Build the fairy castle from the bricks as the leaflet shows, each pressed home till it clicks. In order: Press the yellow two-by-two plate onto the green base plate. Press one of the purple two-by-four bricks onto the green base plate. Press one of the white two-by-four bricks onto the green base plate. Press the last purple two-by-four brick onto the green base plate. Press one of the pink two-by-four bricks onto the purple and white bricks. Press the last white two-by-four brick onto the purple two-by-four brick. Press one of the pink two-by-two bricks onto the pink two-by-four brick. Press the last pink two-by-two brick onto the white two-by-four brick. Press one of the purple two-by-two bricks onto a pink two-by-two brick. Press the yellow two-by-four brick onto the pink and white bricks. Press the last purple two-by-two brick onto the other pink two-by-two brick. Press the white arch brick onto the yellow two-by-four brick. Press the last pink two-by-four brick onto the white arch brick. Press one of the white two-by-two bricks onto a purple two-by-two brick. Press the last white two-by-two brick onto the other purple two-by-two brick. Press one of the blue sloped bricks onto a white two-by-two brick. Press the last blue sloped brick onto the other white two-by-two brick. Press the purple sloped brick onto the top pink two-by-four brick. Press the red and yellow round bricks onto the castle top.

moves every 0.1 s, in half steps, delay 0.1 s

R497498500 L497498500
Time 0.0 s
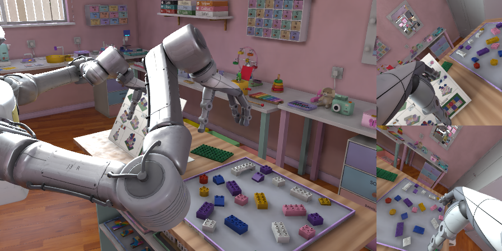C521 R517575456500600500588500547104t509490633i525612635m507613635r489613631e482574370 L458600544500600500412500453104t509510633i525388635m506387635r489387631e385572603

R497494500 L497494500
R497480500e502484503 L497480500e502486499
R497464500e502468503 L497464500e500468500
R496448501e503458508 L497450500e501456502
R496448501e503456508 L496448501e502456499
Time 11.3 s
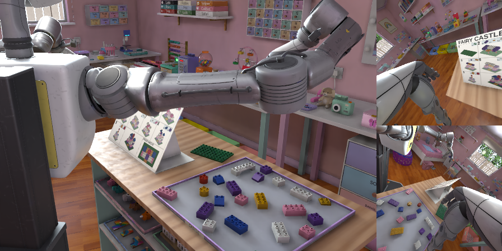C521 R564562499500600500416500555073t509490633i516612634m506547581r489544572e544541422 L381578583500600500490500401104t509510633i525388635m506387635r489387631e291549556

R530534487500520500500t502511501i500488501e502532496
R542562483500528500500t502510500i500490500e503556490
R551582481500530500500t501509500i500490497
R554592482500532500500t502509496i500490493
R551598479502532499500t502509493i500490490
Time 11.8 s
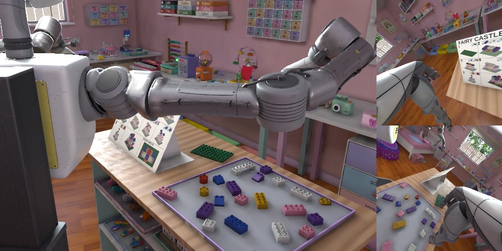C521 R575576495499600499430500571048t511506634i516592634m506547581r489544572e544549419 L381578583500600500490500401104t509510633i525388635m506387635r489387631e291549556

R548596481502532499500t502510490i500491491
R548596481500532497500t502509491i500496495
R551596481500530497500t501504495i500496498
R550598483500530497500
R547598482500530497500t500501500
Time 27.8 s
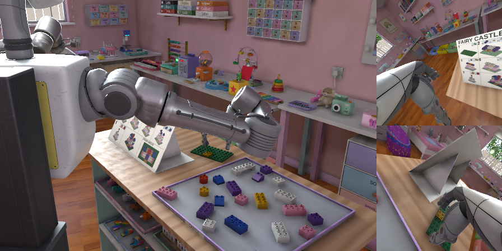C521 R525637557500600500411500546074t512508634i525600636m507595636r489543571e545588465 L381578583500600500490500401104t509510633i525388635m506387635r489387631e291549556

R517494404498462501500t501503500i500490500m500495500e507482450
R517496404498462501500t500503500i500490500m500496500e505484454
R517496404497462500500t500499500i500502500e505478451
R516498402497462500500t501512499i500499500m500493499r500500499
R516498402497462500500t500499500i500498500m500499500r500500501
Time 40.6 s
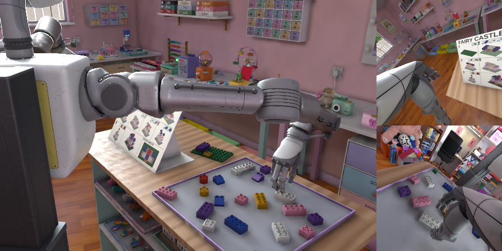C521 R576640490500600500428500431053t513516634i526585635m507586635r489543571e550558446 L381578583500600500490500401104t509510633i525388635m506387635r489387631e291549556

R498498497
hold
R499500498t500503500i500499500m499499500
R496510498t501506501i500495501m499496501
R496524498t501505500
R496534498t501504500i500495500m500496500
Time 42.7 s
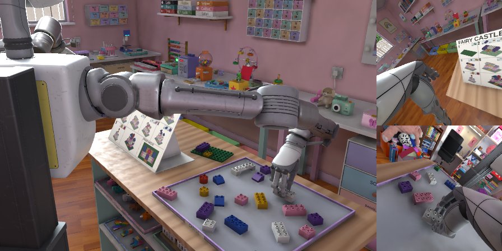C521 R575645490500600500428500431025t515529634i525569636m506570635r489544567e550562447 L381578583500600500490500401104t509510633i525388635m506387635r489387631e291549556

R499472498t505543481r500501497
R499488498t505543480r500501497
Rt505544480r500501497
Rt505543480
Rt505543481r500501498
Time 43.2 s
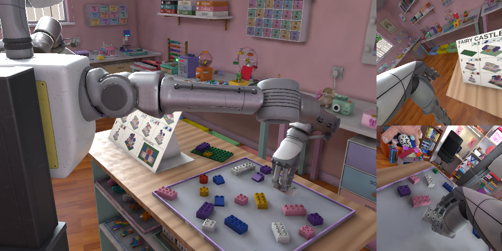C521 R575641490500600500428500431025t515528634i526569636m506570635r489545562e550558447 L381578583500600500490500401104t509510633i525388635m506387635r489387631e291549556

Rt505543481
Rt505543481r500502499
R498498497t505543480
Rt505543480
Rt505543481i496474490
Rt505543481
Rt505543481
R496492501t505543480
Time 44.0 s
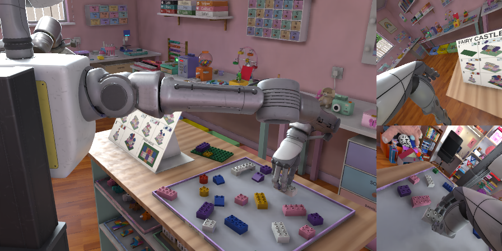C521 R575641490500600500428500431025t515529634i525570636m506570635r489547560e550558446 L381578583500600500490500401104t509510633i525388635m506387635r489387631e291549556

R490480507t505543480
R481472527500498500500t505543480
R464470555t505543480
R450476580500496500500t504543481
R446486594500496500500t504543481e502532562
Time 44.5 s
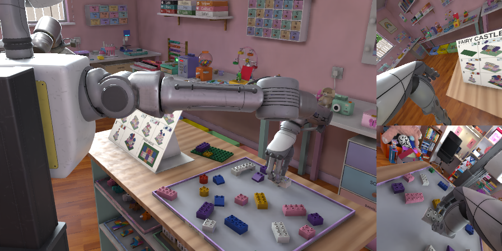C521 R570636498500600500428500430025t515529634i525570636m506570635r489547560e550557449 L381578583500600500490500401104t509510633i525388635m506387635r489387631e291549556

R442494599500496500500t504543481e498526570
R442498599502496499500t504543481e496524578
R441498600503494500500t504543481e493526583
R439498599t504543481i497473489e489522588
R439496599501496502500t504543481e485514592
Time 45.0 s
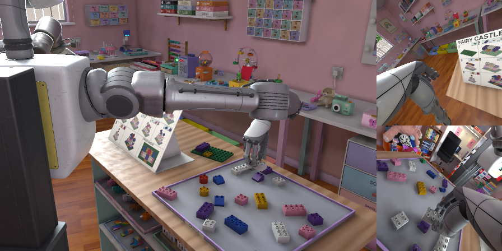C521 R556636525500600500432500427025t515529634i525570636m506570635r489547560e550564467 L381578583500600500490500401104t509510633i525388635m506387635r489387631e291549556

R442498599500496500500t504543481e478512597
R441498600502494499500t504543481e473518596
R441498600t504543481e467518598
R441498598503496500500t504543481e461514597
R441498598503494500500t504543481e453514601
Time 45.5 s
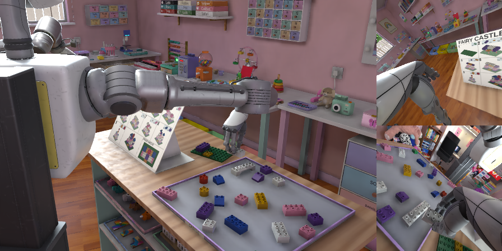C521 R541636551500600499434499424025t515529634i524570636m506570635r489547560e544567491 L381578583500600500490500401104t509510633i525388635m506387635r489387631e291549556

R441502598t503543481e445510607
R443510596502496499500t503543481
R448516587502496499500t503543481
R456522571502496499500t503543481
R467520550t503543481
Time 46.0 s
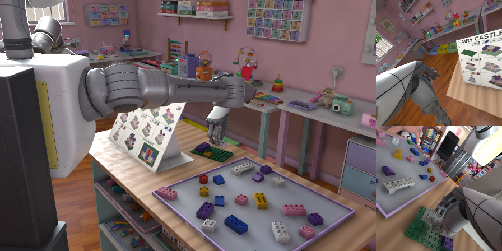C521 R527639576500600499438499422025t515529634i524570636m506570635r489547560e529571516 L381578583500600500490500401104t509510633i525388635m506387635r489387631e291549556

R479514529502498499500t503543481m499481492
R490508513t503543481
R495502504t503543481
Rt503543481
R498498497t503543481
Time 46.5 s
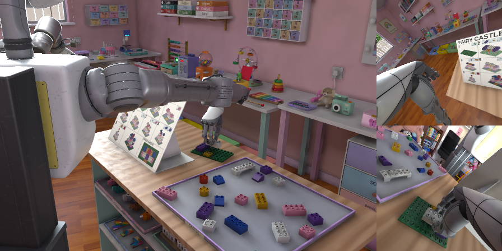C521 R523642583500600500439500421025t515529634i524570636m505570635r489547560e520573526 L381578583500600500490500401104t509510633i525388635m506387635r489387631e291549556

Rt502543481
R498498497t502543481
Rt502543481
R499502496500498500500t502543481
R504508495500496500500t502542481
R504514495500494500500t502542481
R500516497t501542481
R496518498t501542481
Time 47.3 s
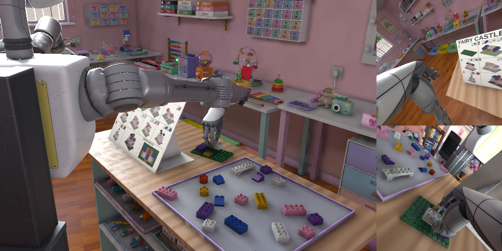C521 R524644583500600500441500419025t515529634i524570636m505570635r489547560e519574526 L381578583500600500490500401104t509510633i525388635m506387635r489387631e291549556

R494516499t501542481
R496512498t501542481
R496506498t501542481
R496504498t501542481
Rt500543481
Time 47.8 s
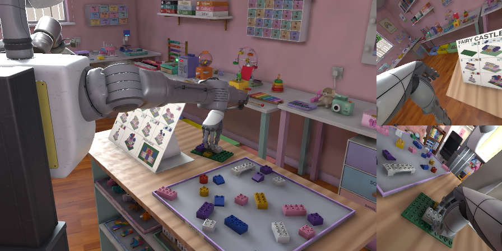C521 R524648583500600500441500419025t515528634i524570636m505570635r489547560e517576528 L381578583500600500490500401104t509510633i525388635m506387635r489387631e291549556

R498502497t500542481
Rt500542481
Rt500542481
R498508497t500542481
R498518497t500542481
R498526497t499542481
R498534497t505544480i498475490m501480490
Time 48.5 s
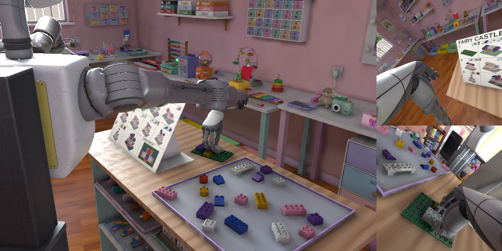C521 R523649583500600500441500419025t515528634i524569636m505570635r489547560e516577529 L380578583500600500490500401104t509510633i525388635m506387635r489387631e291549556

R498534497t505544480
Rt506544480m500481491
Rt506544481
Rt506544481
Rt506544481
R499522496t502524493i498487496m500490496
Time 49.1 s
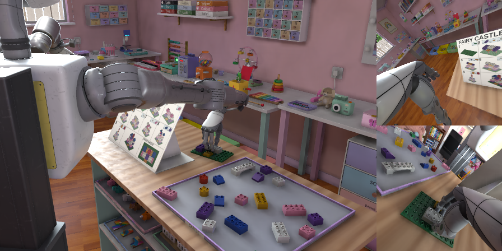C521 R523650583500600500440500420025t515528634i526568635m507569634r489547560e515578530 L380578583500600500490500401104t509510633i525388635m506387635r489387631e291549556

R499506496t500499500i500499500m500499500
R500500497i500501500m500501500
R500500497
Rt500501500i500501500
Rt500499500m500501500
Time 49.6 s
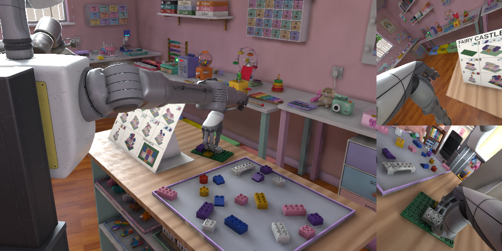C521 R523650583500600500441500419029t514525634i526570636m507570634r489547560e516577529 L381578583500600500490500401104t509510633i525388635m506387635r489387631e291549556

R496490495t499496500i500505500m500505500
R496478495t499494500i500509500m500510501r500498505
R497462492t499493500i500511500m500512501
R495448484t499493500i500511500m500512501r500499506
R494446462t499492500i500511500m500511500r500499506
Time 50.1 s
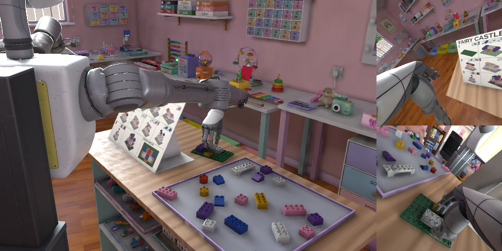C521 R523646583500600500441500419044t513519634i526579636m507580635r489545564e519575527 L381578583500600500490500401104t509510633i525388635m506387635r489387631e291549556

R490456430500498500500t499491500i500511500m500511500r500499505
R487472404500496500500t498490500i500511500m500511500r500499504
R487484390500496503500t498489500i500511500m500511500
R484492386498496504500m500507500
R484496386497496502500
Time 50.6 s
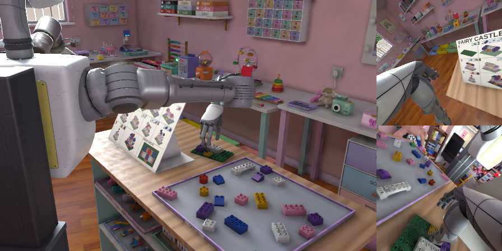C521 R521636565501600501443501418076t511505634i526597636m507598635r489544571e536568506 L381578583500600500490500401104t509510633i525388635m506387635r489387631e291549556

R484498386498496501500
R484496389500496503500
R484496386500496503500
R484498386498496501500
R484498386497496502500
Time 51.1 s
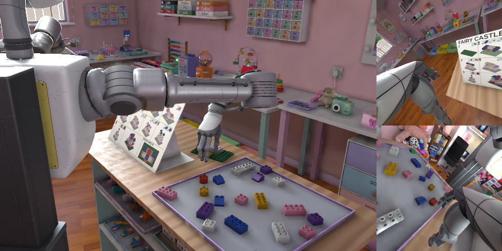C521 R518636536501600501447501415084t510501634i526601636m507601635r489544571e547560482 L381578583500600500490500401104t509510633i525388635m506387635r489387631e291549556

R484498386497496502500
R485496388498496501500
R485496388498496501500
R486498385498496501500
R486498385498496501500
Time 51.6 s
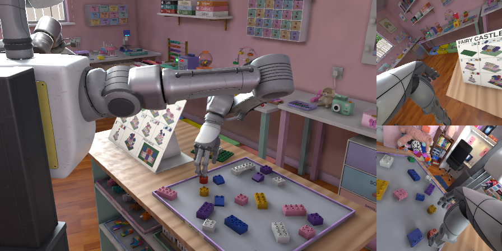C521 R514635507501600501450501413084t510501634i526601636m507601635r489544571e550545462 L381578583500600500490500401104t509510633i525388635m506387635r489387631e291549556

R485502388500496503500
R485510391500494503500
R487516404
R490520420498496501500
R492518443
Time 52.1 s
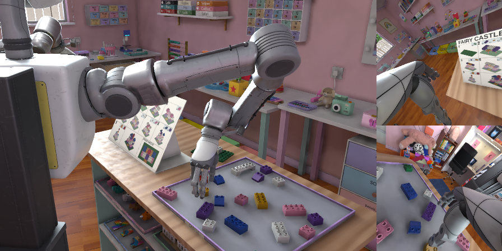C521 R511637479500600501454501411084t510501634i526601636m507601635r489544571e546528451 L381578583500600500490500401104t509510633i525388635m506387635r489387631e291549556

R495512464
R495506481
R497504490
hold
hold
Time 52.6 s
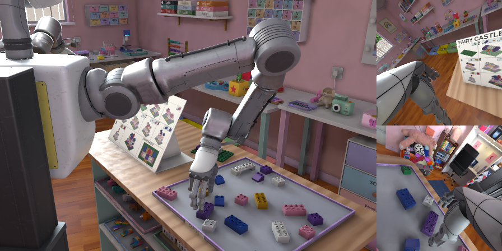C521 R510641470500600500455500411084t510501634i526601636m507601635r489544571e546526449 L381578583500600500490500401104t509510633i525388635m506387635r489387631e291549556

hold
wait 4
R499512498t500503500i500498500m500496500
R497526500t501504500i500496500m500495500
R497536500m500495500
R499536498t501504500i500496500m500495500
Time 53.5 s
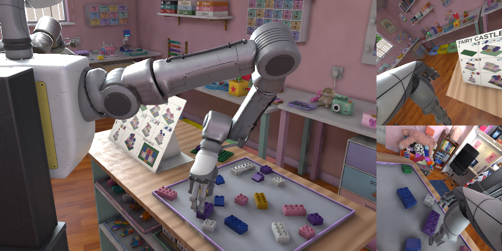C521 R510644470500600500455500411079t511503634i526599636m507598635r489544571e547529450 L381578583500600500490500401104t509510633i525388635m506387635r489387631e291549556

R499526498t501504500i500496500m500495500
R497512500t501504500i500496500m500495500
Rt501504500i500496500m500495500
R499500498t501504500i500496500m500495500
Rt501504500i500496500m500495500
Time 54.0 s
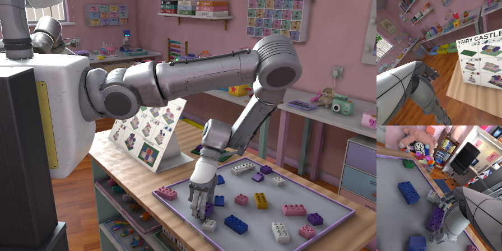C521 R510650470500600500455500411066t512509634i526593636m507590635r489544571e548535451 L381578583500600500490500401104t509510633i525388635m506387635r489387631e291549556

Rt501504500i500496500m500495500
Rt500499500i500495500m500501500
Rt500499500i500495500m500501500
Rt501509500i500497500m500495499
Rt502529496i499490498m500486497r500500497
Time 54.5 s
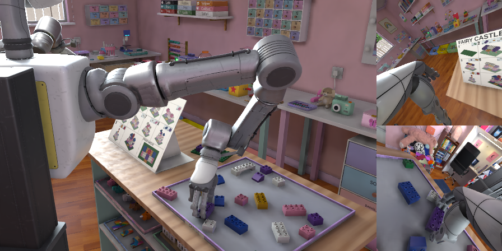C521 R510650470500600500455500411062t512509634i526587636m507588636r489544571e548535451 L381578583500600500490500401104t509510633i525388635m506387635r489387631e291549556

R497496500t504544490i498482497m499480495
R497494500t504547487i498478496m499477493r500500497
R498484497t505547486i498476495m499475492r500500497
R498474497t505546486r500500497
R499462498t504546486r500500497
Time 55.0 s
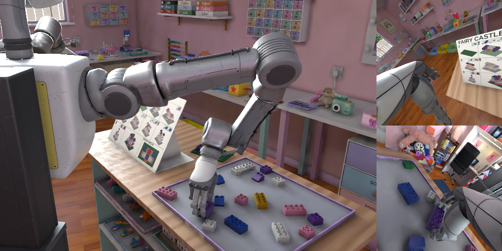C521 R510648470500600500455500411057t513514634i526587635m507587635r489544567e548534451 L381578583500600500490500401104t509510633i525388635m506387635r489387631e291549556

R497460500t504546486r500501497
R499474498t504546486r500501497
R498490497t504546486r500501497
Rt504546486r500501497
R499498498t504546486
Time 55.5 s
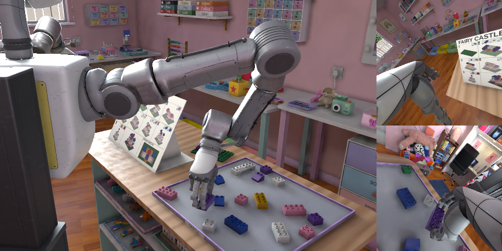C521 R510642470500600500455500411057t513514634i526587635m507587635r489545562e546527449 L381578583500600500490500401104t509510633i525388635m506387635r489387631e291549556

R498496501t504546486r500501499
R499488506t504546486
R502478516t504546486
R509472546500502500500t504546486
R515474576500504500500t504546486
